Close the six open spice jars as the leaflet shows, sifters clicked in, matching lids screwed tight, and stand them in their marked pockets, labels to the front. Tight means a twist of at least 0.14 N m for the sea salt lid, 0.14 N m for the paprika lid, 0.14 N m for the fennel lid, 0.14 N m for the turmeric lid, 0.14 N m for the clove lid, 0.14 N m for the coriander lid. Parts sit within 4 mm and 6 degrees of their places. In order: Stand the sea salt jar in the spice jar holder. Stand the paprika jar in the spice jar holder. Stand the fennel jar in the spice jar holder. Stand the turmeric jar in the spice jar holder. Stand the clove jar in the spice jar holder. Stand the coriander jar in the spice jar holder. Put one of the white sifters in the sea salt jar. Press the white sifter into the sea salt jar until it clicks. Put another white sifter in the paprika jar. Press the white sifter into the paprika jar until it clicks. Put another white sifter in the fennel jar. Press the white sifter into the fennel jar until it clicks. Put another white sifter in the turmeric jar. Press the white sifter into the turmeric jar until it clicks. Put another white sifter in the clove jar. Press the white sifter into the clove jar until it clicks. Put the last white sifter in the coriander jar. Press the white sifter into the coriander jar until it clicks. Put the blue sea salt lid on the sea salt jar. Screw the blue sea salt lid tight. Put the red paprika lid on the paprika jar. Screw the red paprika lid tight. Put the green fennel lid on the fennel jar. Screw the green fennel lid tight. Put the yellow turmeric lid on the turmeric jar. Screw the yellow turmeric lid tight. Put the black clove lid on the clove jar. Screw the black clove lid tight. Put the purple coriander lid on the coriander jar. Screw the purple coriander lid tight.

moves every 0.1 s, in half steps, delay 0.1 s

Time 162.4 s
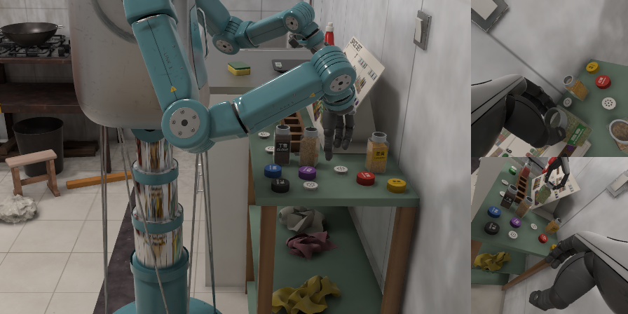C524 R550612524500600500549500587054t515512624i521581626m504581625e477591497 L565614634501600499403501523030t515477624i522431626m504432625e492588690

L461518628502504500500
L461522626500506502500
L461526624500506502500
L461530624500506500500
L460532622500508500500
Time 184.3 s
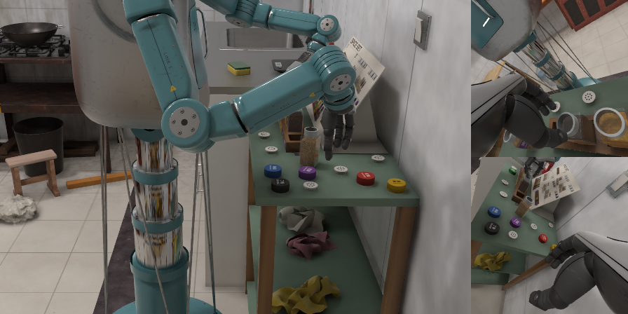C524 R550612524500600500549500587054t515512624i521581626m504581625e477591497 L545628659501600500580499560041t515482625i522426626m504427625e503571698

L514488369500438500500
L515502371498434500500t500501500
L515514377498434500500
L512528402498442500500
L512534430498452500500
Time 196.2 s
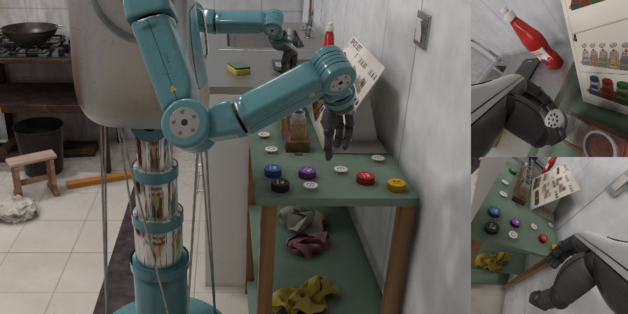C524 R550612524500600500549500587054t515512624i521581626m504581625e477591497 L544632731500600500451500413031t515478625i522432626m504432625e458581717

L500508500t500501500i500498500m500498500
L500500500t500502500i500498500m500498500
L500492500t500505500i500493500m500494500
L500484500
L498480498t500502500m500496500
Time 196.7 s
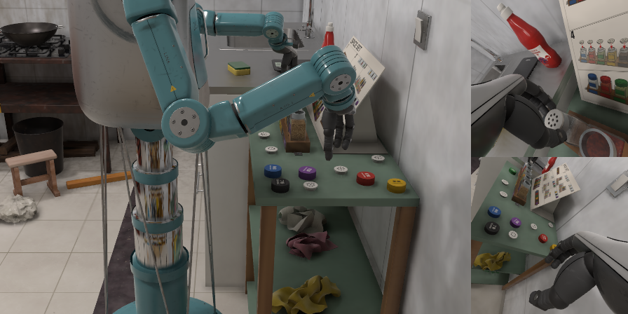C524 R550612524500600500549500587054t515512624i521581626m504581625e477591497 L544633731500600500451500413038t515481625i521428626m504428625e459582716

L496482498
L498488498
hold
hold
hold
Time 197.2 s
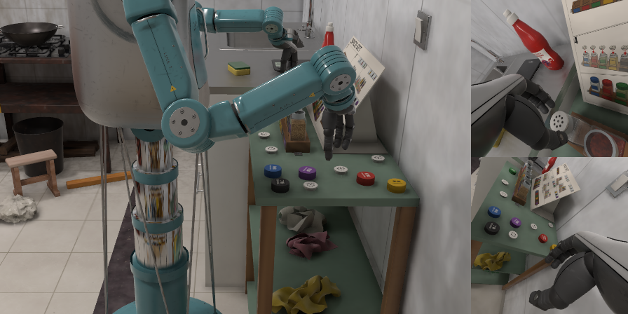C524 R550612524500600500549500587054t515512624i521581626m504581625e477591497 L544630730500600500451500413045t515483625i521423626m504424625e458581717

Lt501492500i500507500m500506500
L500502500t501487500i500512500m500511500
L500504500t500491500i500509500m500509500
Lt500493499i499505499m500502500
L500502500t500499500i500504500m500502500
L500502500t500497499i500504499
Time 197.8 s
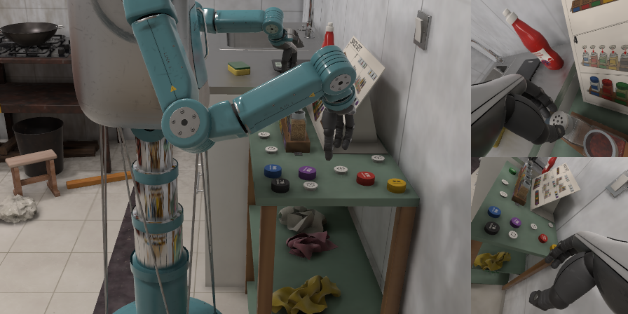C524 R550612524500600500549500587054t515512624i521581626m504581625e477591497 L544630730500600500451500413023t515472625i521434626m504433625e458581717

L500502500t501490497i500508498m500505499
L500502500t500499500i500501500m500501500
L500504500t500494499i500504499m500502499
L500504500t499504501i500497501m500500501
L500506500i500497501
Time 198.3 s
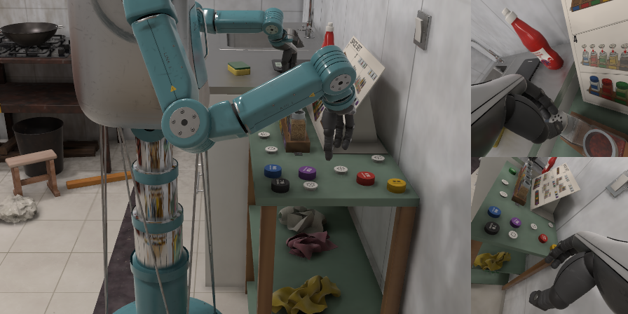C524 R550612524500600500549500587054t515512624i521581626m504581625e477591497 L544631730500600500451500413014t516467623i521440625m504436625e458581717

L500510500e502498502
L500512500t500502501
L498516498
L498520498m500499500
Li500497500
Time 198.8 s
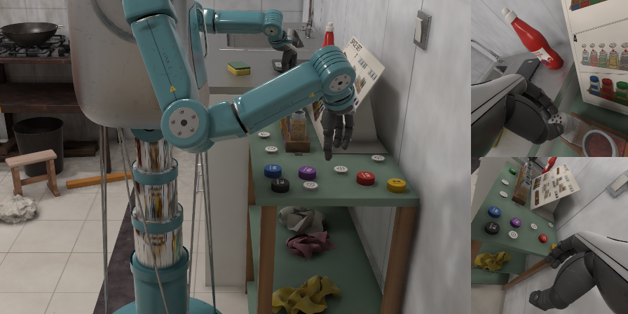C524 R550612523500600500549500587054t515512624i521581626m504581625e477591497 L544632731501600500451501413017t515470624i521439625m504437625e458581717

Li500496501
hold
Li500496502
L498512498t501504500i500491502m501494502
L498488498t501511500i500483501m501486501
L492470487t500518500i500475500m501480501
L478466450500498500500t500515500i500481499m500483500
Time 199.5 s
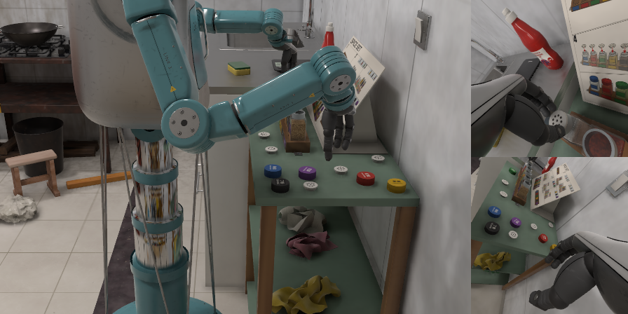C524 R550612524500600500549500587054t515512624i521581626m504581625e477591497 L544630730501600500451500413034t516477625i521427626m505428626e458581717

L459478410i500494499m499493499
L450498387t500503500i500502500e481526480
L449518381m500502500e486534469
L453536381m500501500e491544457
L458548382e494550446
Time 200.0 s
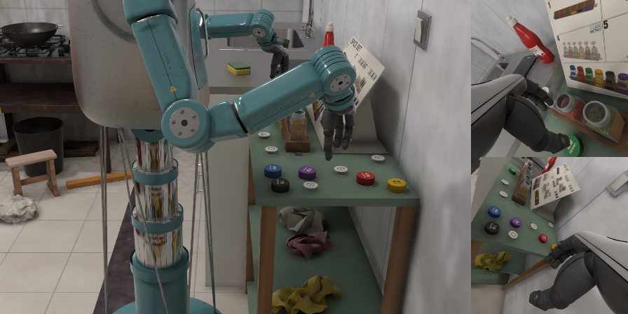C524 R550612524500600500549500587054t515512624i521581626m504581625e477591497 L533629705501600501452501412056t515488625i521417625m504418625e454585714

L462560386e495550438
L466570389e494548434
L471574395e494544432
L474572404e494538436
L480560422498502500500
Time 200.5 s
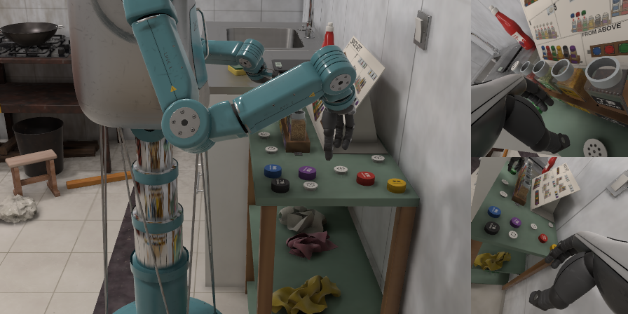C524 R550612524500600500549500587054t515512624i521581626m504581625e477591497 L524646675501600500452501412055t515488625i521418625m504418625e452598698

L485546443
L493524473
L497508492
hold
hold
hold
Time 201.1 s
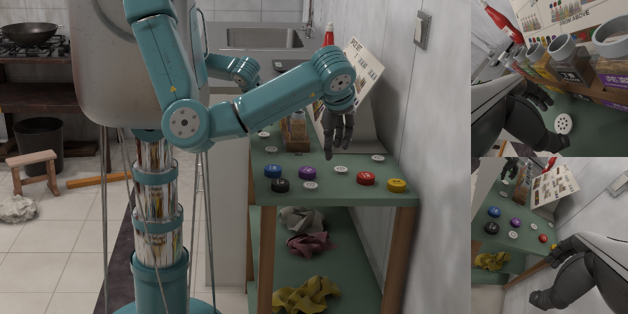C524 R550612524500600500549500587054t515512624i521581626m504581625e477591497 L521654665501600500451500413055t515488625i521418625m504418625e451602689

L500516502i500501500m500501500
L500532502502500502500t500496500i500505500m500505500
L500536500t500495500
L500528500i500505500m500505500
L500516498t500496500i500505500m500505500
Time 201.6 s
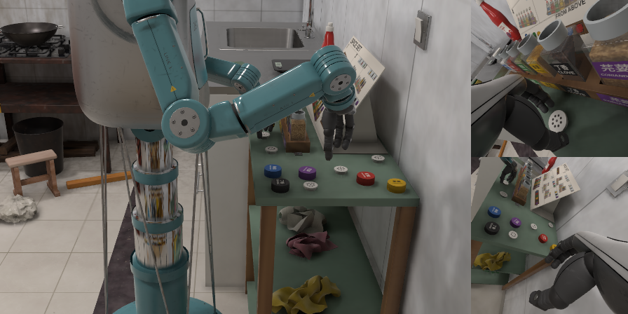C524 R550612524500600500549500587054t515512624i521581626m504581625e477591497 L522660665500600501451501413047t515485625i521422625m504422625e451603688

Lt500496500i500505500m500505500
L500500500t500496500i500505500m500505500
Lt500495500i500505500m500505500
Lt500495500i500505500m500505500
Lt500495500i500505500m500505500
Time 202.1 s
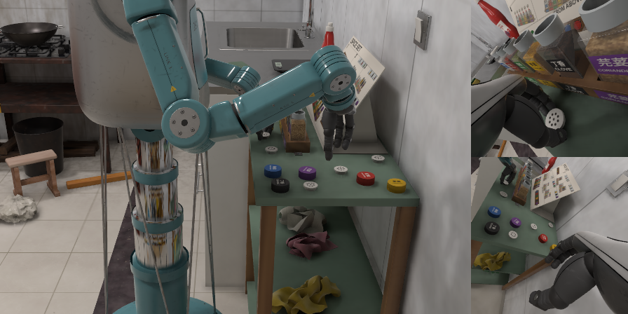C524 R550612524500600500549500587054t515512624i521581626m504581625e477591497 L521661665500600501451500413034t515479625i521429625m504430625e451603687

Lt500500499i501500500m500505500
Lt500491498i500505499m500501499
Lt501483496i500510497m500503498
L500496500t501483496
L500472500m500504499
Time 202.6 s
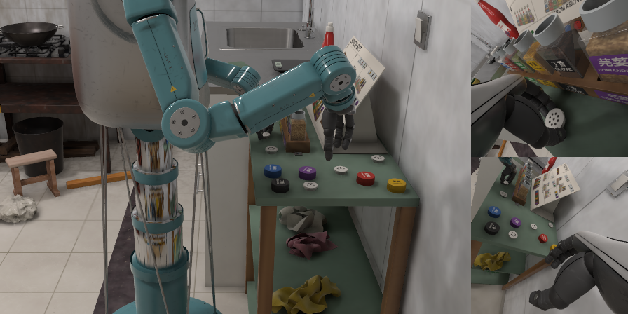C524 R550612524500600500549500587054t515512624i521581626m504581625e477591497 L521661665500600501451500413031t515477624i521431625m504432625e451603687

L503442506i499510498
L510420533500506500500t501485497m500505499e507480543
L522410564500510500500t501484496i499512497e510466569
L531408587500514500500t502482496i499514496m501506498e510454581
L536414596500518500500t502480495m501506498e508444584
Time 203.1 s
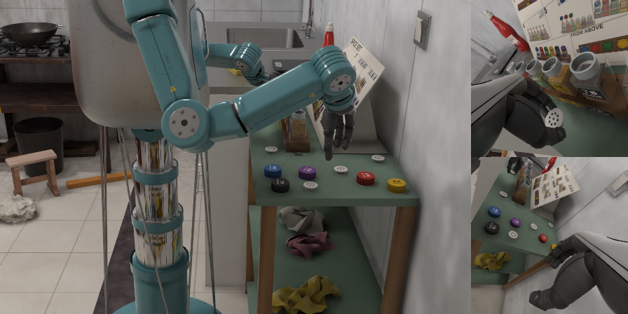C524 R550612524500600500549500587054t515512624i521581626m504581625e477591497 L524643675500600500447500415030t515477624i521431626m504432625e452599695

L543424602500522500500t502479495i499515496m501507498e506436584
L549438605500522500500i499514496e506430580
L557460608500522500500
L561482605500522500500
L553508586500520500500
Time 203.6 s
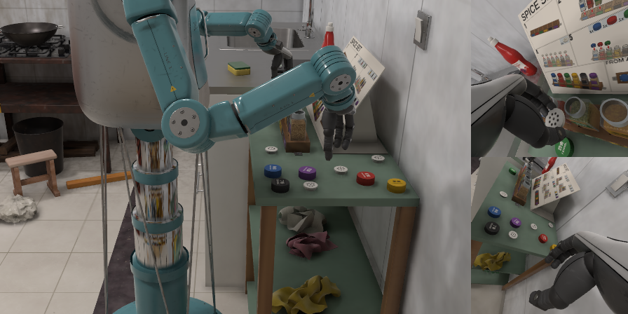C524 R550612524500600500549500587054t515512624i521581626m504581625e477591497 L537627702500600500431500427030t515477624i521431625m504432625e454582716

L540526564500516498500
L522524534500510498500
hold
hold
hold
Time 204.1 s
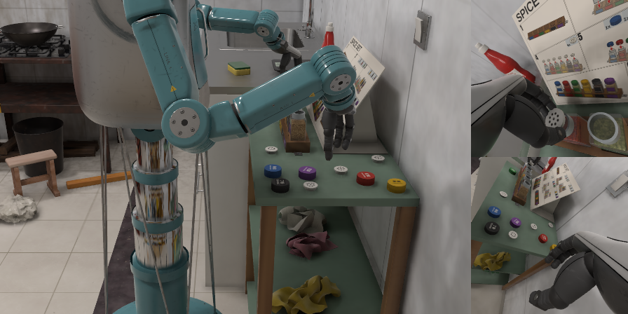C524 R550612524500600500549500587054t515512624i521581626m504581625e477591497 L544630714500600500424500435030t515477624i521431625m504432625e455577720

hold
hold
L498504500
hold
hold
hold
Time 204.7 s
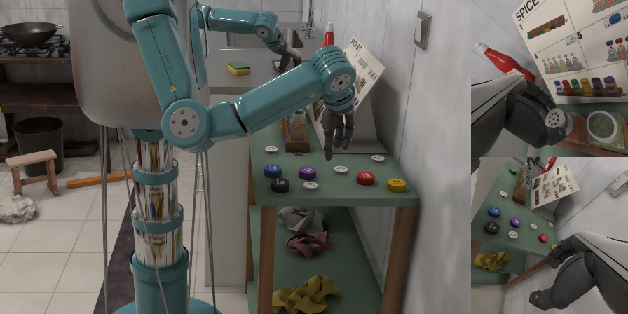C524 R550612524500600500549500587054t515512624i521581626m504581625e477591497 L544631714500600500424500435030t515477624i521431625m504432625e455577720

L500506500t501489498i500507499m500503499
L500512500t500501500i500501500m500501500
L500516500i500499500m500499500
L500514500t500501500i500498500m500498500
L500508498502500500500t500501500i500498500m500497500
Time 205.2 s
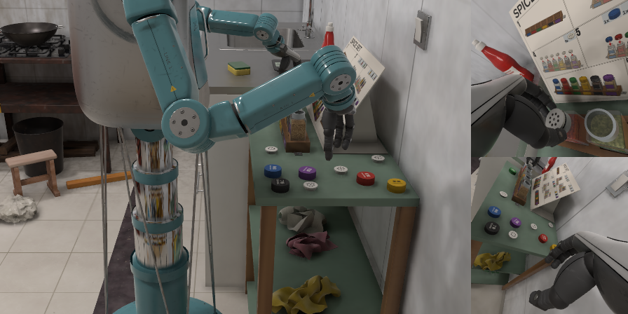C524 R550612524500600500549500587054t515512624i521581626m504581625e477591497 L544634714500600500424500435034t515479624i521429626m504431626e455578720

L500502500t500502500i500497500m500497500
L500492500t500505500i500495500m500493500
L500482500t500503500
L500478498m500496500
L500482496498500500500
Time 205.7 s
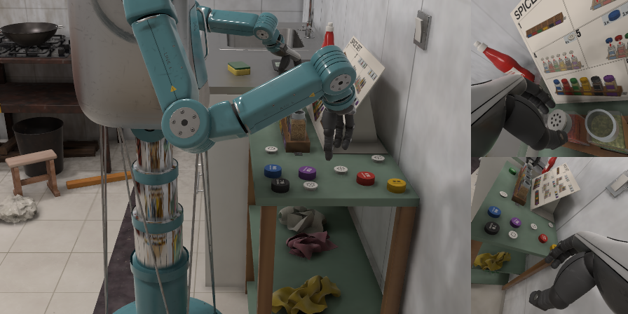C524 R550612524500600500549500587054t515512624i521581626m504581625e477591497 L544632714501600501424501435044t515483624i521424626m504424626e455578720

L500490496
hold
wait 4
L500498502
hold
hold
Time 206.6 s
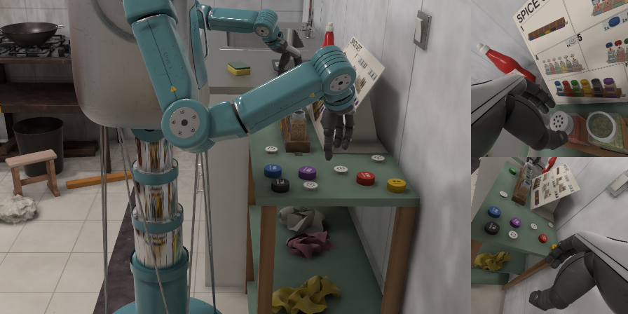C524 R550612524500600500549500587054t515512624i521581626m504581625e477591497 L544630713500600500424500435044t515483624i521423626m504423626e455577720

hold
Lt500493500i500507500m500506500
L500502500500498502500t500488500i500512500m500512500
Lt500491500i500509500m500509500
L500502500t500494499i499504499m500502499
Lt500499500i500503500m500502500
L498504498i500502500m500501500
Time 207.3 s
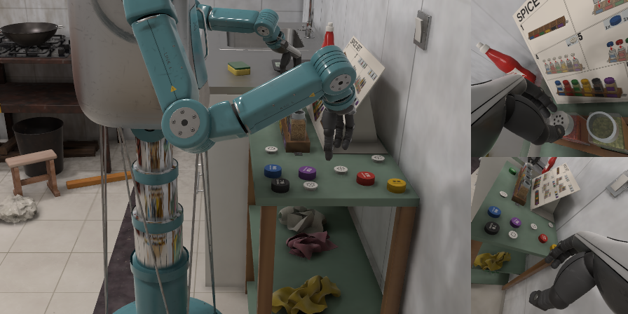C524 R550612524500600500549500587054t515512624i521581626m504581625e477591497 L544630713500600500425500434024t515472624i521434626m504433625e455578720

Lt501493498i500507498m500504499
L500502500t500499500i500502500m500502500
L500502500t500496499i500503499m500502499
L500504500t500491498i500506499m500503499
L500508500t500501500i499500500m500501500
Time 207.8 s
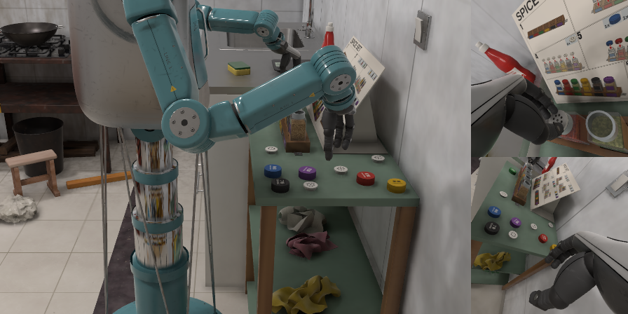C524 R550612524500600500549500587054t515512624i521581626m504581625e477591497 L544631713500600500425500434017t516469624i521438625m504436625e455578720

L500510500t500496499i500502499m500502500
L500512500t499505502i500495501m500499501
L500514500t499505502i501494502
L498516500500500500500t500506502i500494502
L498518500t500507502i500494502m500498501
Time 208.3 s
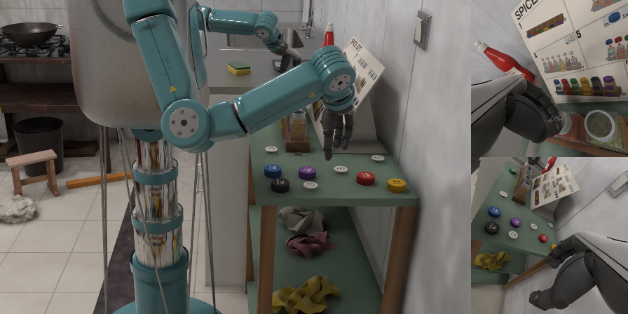C524 R550612523500600500549500587054t515512624i521581626m504581625e477591497 L544632713500600500425500434011t515465623i521440624m504438624e455578719

Lt500508502
Li500494501m500498501
Lt500509502i500493501
L496512498t501513502i501490501m500495501
L496490498t501520502i501485501m500488501
L491470489500506502500t501528500i500488499m500480500
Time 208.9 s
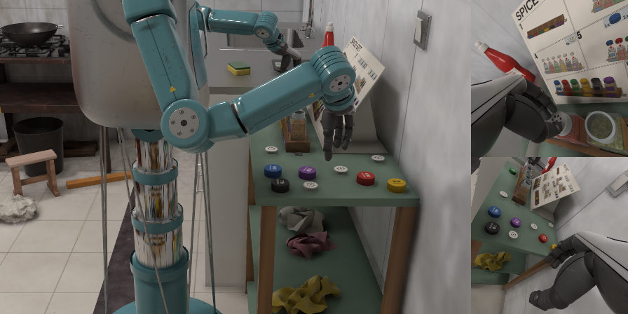C524 R550612523500600500549500587054t515512624i521581626m504581625e477591497 L544631713501600500425501434017t515467624i521432626m504437625e455578719

L479462460500520500500t500515499i500490499m500481499
L461474426500536500500t500505499m500491499e474470521
L448494400500550500500t499498500i500497500m500499500e468470520
L444508386500560500500e471478514
L445520382500568500500e479488509
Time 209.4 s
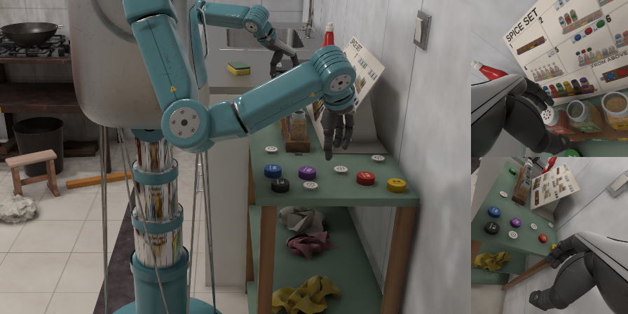C524 R550612524500600500549500587054t515512624i521581626m504581625e477591497 L536626699500600501411500454057t515490624i521418625m504416625e450573724

L449528379500574500500t500499500e490498501
L457538378498576500500e503512492
L467548379498578500500
L478558382498578500500
L486562383498574502500
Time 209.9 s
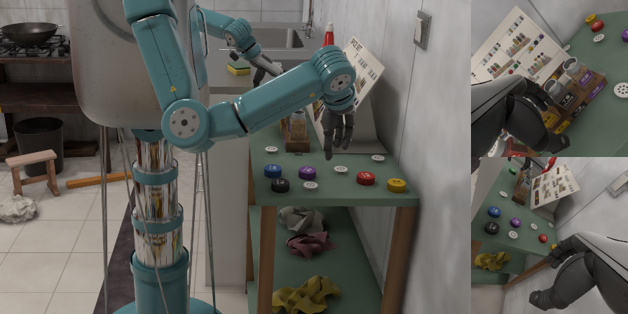C524 R550612524500600500549500587054t515512624i521581626m504581625e477591497 L524634667501600501402500519055t515488625i521418625m504418625e449574723

L496566388500568500500
L504566399500562500500
L512558420498550500500
L517544444498536500500
L513524472
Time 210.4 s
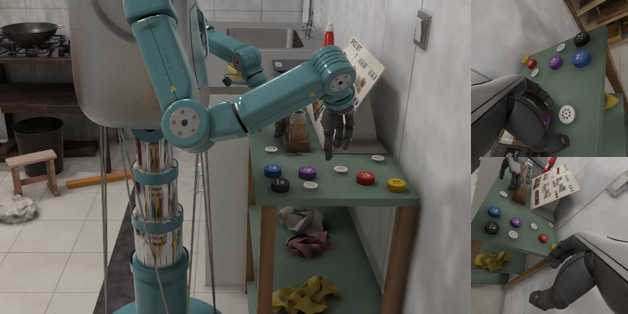C524 R550612524500600500549500587054t515512624i521581626m504581625e477591497 L523651640500600501429500570055t515488625i521418625m504418625e462586712

L503506492500506500500
hold
L500500500
L502506500t500496500i500504500m500504500
L502522500t500495500i500505500m500505500
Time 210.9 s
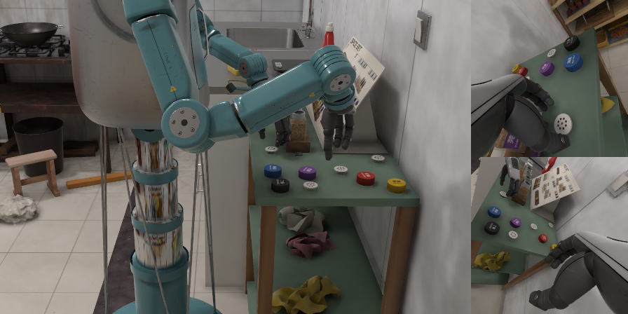C524 R550612524500600500549500587054t515512624i521581626m504581625e477591497 L525654636500600501435500576055t515488625i521418625m504418625e466588709

L502534500498500500500i500505500m500505500
L500534500t500496500i500505500m500505500
L500526500t500496500i500505500m500505500
L500514500t500496500i500505500m500505500
Lt500496500i500505500m500505500
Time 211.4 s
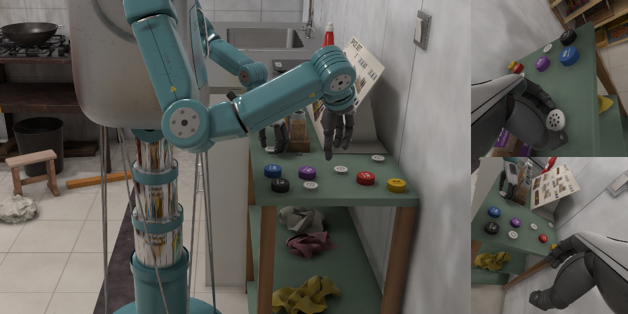C524 R550612524500600500549500587054t515512624i521581626m504581625e477591497 L525661636500600500435500576041t515482625i521426625m504426625e466590707

Lt500496500i500505500m500505500
Lt500495500i500505500m500505500
Lt500500499i499500500m500505500
Lt500494498i500503499m500501499
Lt501485497i500508498m500503499
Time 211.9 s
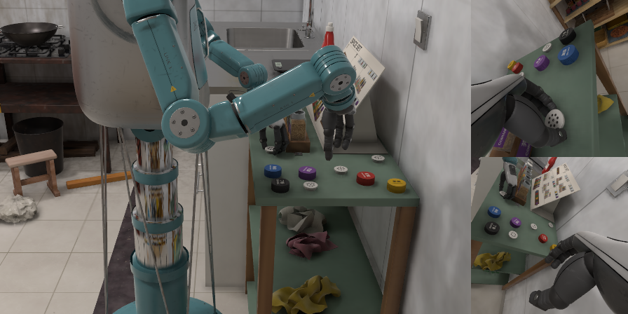C524 R550612524500600500549500587054t515512624i521581626m504581625e477591497 L525661636500600500435500576033t515479625i521431626m504432626e466590707

Lt502478495i500513497m500505498
Lt502479495m500507498
L500492500t501479495i499514496m500508497
L500466500t501484496i499512497m501507498
L501440508t501486497i499510497m501506498
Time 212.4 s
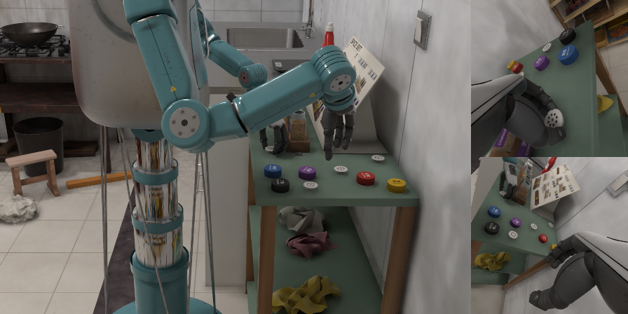C524 R550612524500600500549500587054t515512624i521581626m504581625e477591497 L525661636500600500435500576030t515476624i522432625m504431625e466589707

L502424534
L503420562t501484496i499511497
L506420586500502500500t501481496i499512497m500507498
L510424602t502479494i499513496m500508497
L521432610
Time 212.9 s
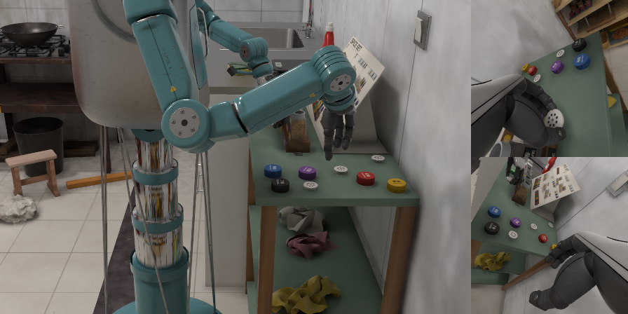C524 R550612524500600500549500587054t515512624i521581626m504581625e477591497 L526642648500600500435500576030t515477624i522432625m504431625e465576720

L530442613i499514496
L540454616
L548468615t501480495i499513497
L553486608t501481495m501507498
L552502596t502479495m501508498
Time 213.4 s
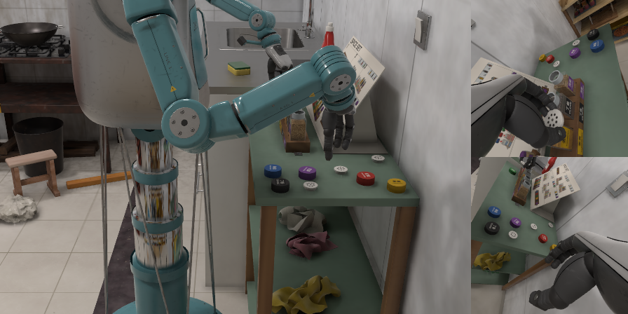C524 R550612524500600500549500587054t515512624i521581626m504581625e477591497 L534627678501600500435500576030t515477624i522432625m504432625e462553731

L546518577500498500500
L533526554i499514496
L515518526
L503506508
Lt501483496i499511497m500507498
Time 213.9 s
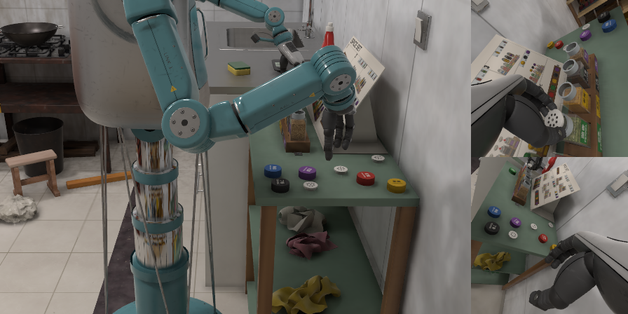C524 R550612524500600500549500587054t515512624i521581626m504581625e477591497 L544630696500600499435501576030t515477624i522432625m504432626e465557730

L500500500t501486497i499510498m500506498
L500502500t500491498i499506498m500504498
L500508500t500498500i500502500m500501500
L500514498t500501500i500499500m500499500
L500518498i500498500m500498500
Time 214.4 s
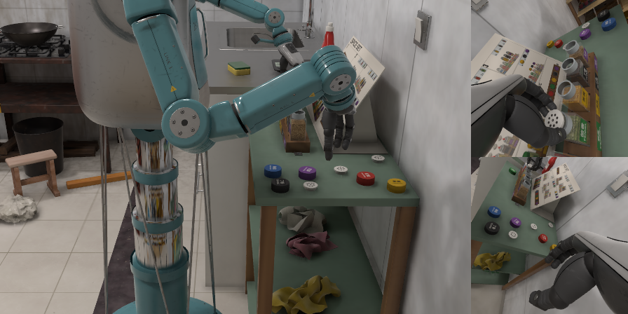C524 R550612524500600500549500587054t515512624i521581626m504581625e477591497 L544632697500600500435500576032t515478625i522431626m504431626e465557729

L500516500502500500500t500501500i500498500m500498500
Lt500502500i500498500m500497500
L500498500t500506500i500494500m501494500
L500488500t500504500
L500482502t500502500
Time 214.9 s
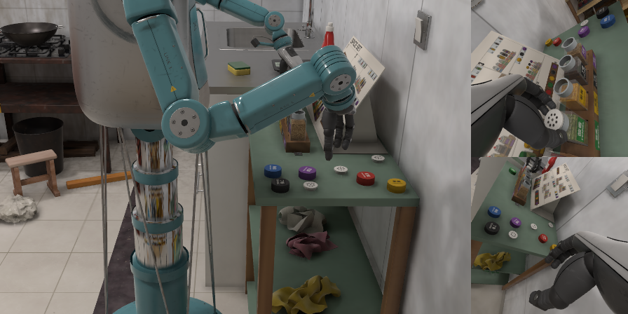C524 R550612524500600500549500587054t515512624i521581626m504581625e477591497 L544634696500600501435500576042t515482625i522426626m504426626e466559729

L498480502m500499500
L496482502i499500500
hold
hold
Lt500499500
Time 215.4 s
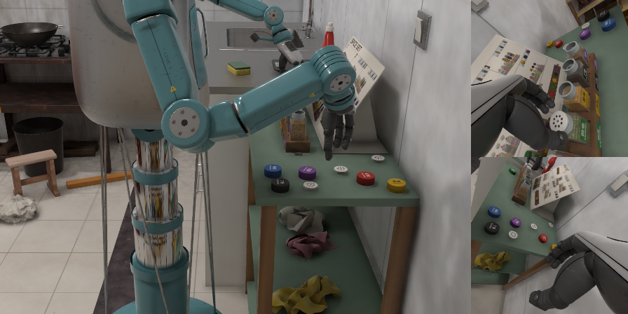C524 R550612524500600500549500587054t515512624i521581626m504581625e477591497 L544630697501600501435500576044t515483625i521424626m504424626e465556730

hold
Lt500495500i500505500m500504500
L500502500498500502500t500490500i500510500m500510500
Lt500496500i500504500m500503500
Lt501492499i500505499m500503499
L500500500t500498500i500504500m500504500
L500502500t500496500i500505500m500505500
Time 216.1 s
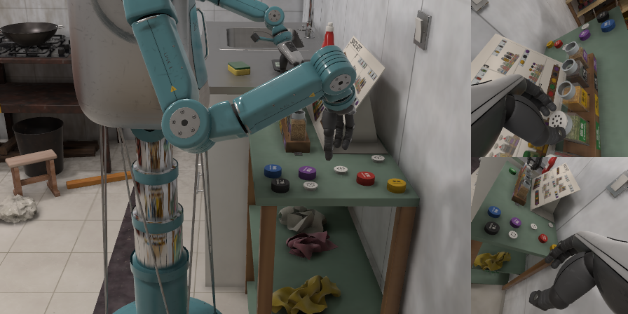C524 R550612524500600500549500587054t515512624i521581626m504581625e477591497 L544630697499600500435500576030t515476625i521431625m504430625e465557730

Lt500496500i500504500m500505500
L500502500t500494499i500504499m500502499
L500502500t499500500i500501500m500501500
L500504500t500498500i500502500m500501500
L500506500t501491497i500506498m500503499
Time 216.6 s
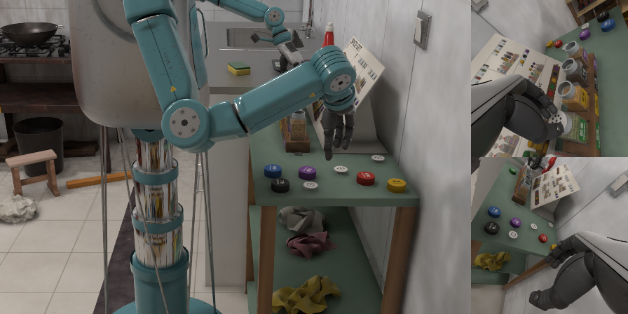C524 R550612524500600500549500587054t515512624i521581626m504581625e477591497 L544631697500600500435500576018t515469624i521437625m504436625e465557730

L500510500t500500501i500499500m500501500
L500512500t500502501
L498514500t499505501
L498518502t499506501i500496501
L498520502t499507501
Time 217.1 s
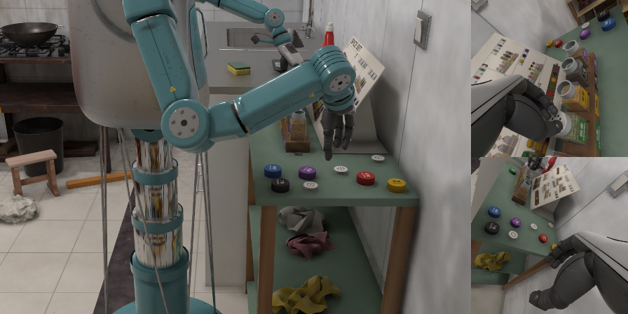C524 R550612523500600500549500587054t515512624i521581626m504581625e477591497 L544632697500600500434500575012t516465624i521439625m504437625e465558729

Lt498507502i501495502m499499501
Lt498508502m499498501
Lt498509502i501494502
L496516502t497511502i500491502m500495502
L496496502t497519501i500484501m500489501
L498472500500498500500t497527501i500476501m500481501
L517442490500478498500t500517500i500477499m501479500
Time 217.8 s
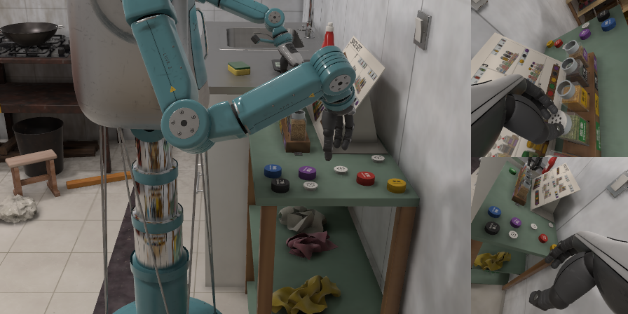C524 R550612524500600500549500587054t515512624i521581626m504581625e477591497 L544631697499600500435500576026t515475625i521433626m504434626e465557729

L536426480502454500500t501506499i500491499m500489499
L549428470500440502500i500501499m500498499
L554434467500434500500t501498500
L558434465500428500500i500503500m500502500e534530482
L568428462500416498500
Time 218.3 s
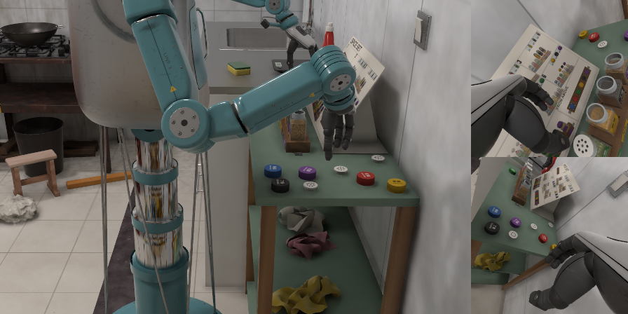C524 R550612524500600500549500587054t515512624i521581626m504581625e477591497 L553614691499600500410499544057t515489624i521417625m504417625e467553730

L576424459500406498500
L580424458500406498500
L572432459500412498500e619526415
L560444465502426500500e607504419
L543460473502446500500e580494432
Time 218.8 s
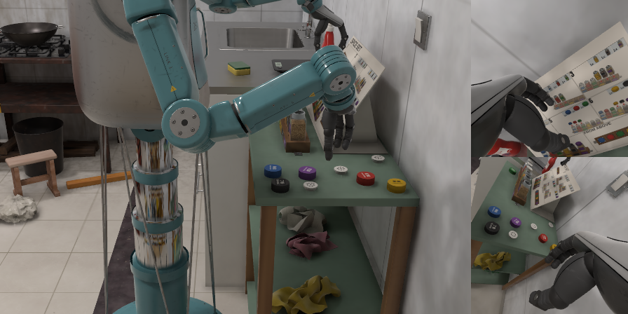C524 R550612524500600500549500587054t515512624i521581626m504581625e477591497 L570597682500600499404500473055t515488625i521418625m504418625e491565715

L520480485502472500500
hold
hold
hold
hold
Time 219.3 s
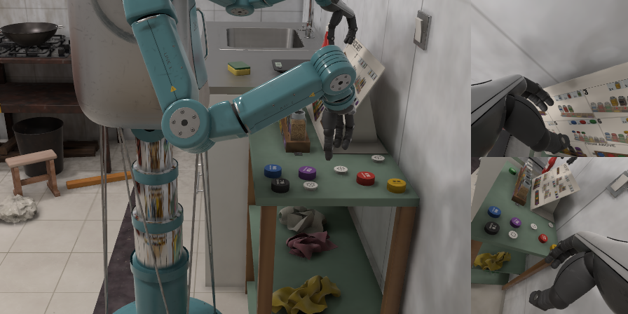C524 R550612524500600500549500587054t515512624i521581626m504581625e477591497 L578590678501600500417501444055t515488625i521418625m504418625e501564706

hold
L500502500
hold
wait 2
B500501498
B499503489
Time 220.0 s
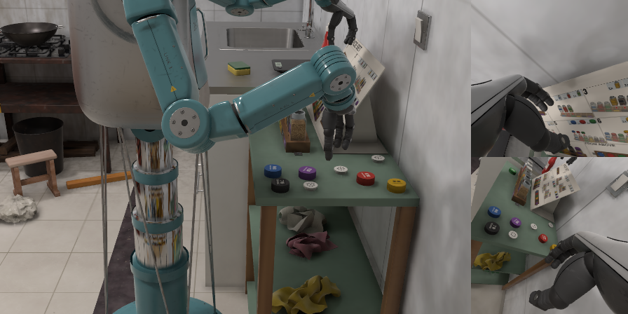C524 R550612524500600500549500587054t515512624i521581626m504581625e477591497 L578590677501600500417501444055t515488625i521418625m504418625e501564706

B498508475
L500500500 B496513461
B495517450
B495519440
B495521433
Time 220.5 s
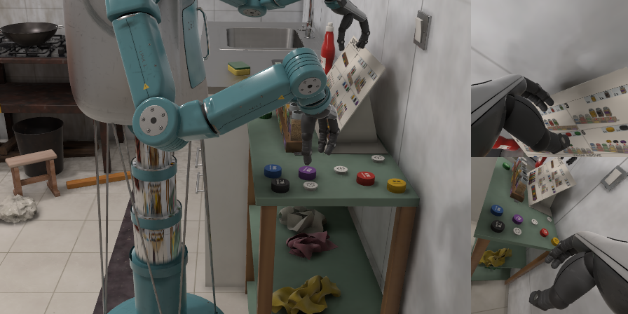C524 R537612516500600500560500580054t515512624i521581626m504581625e464591500 L585590665501600500410501456055t515488625i521418625m504418625e511564704

B494523430
B494523429
B495522432
B495520438
B496518446
